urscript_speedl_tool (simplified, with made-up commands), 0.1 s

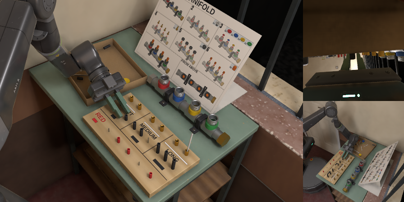R -38 808 730, 57 43 -70, 77 0 63, 19. Base. Camera 855, 5 72 70, 100 -7 0

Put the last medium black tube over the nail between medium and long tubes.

speedl(in_tool([-0.031, 0.030, -0.149, 0.08, 0.20, 0.24]), a=5)
rq_move(212)
set_base([0.000, 0.000, 0.00])
